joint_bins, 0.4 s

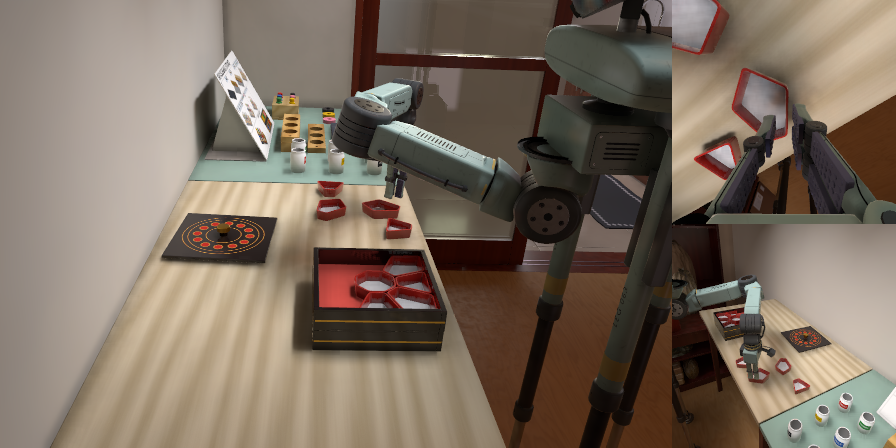R joints 15 105 90 102 76 93 -78, 434 -442 58, 6 8 -99, -62 -78 -10, 18. Torso joints 579. Base. Camera 650 952 621, -5 -90 -43, -100 3 4

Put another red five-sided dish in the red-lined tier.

128 127 129 128 128 127 129 38 128 128 128 128
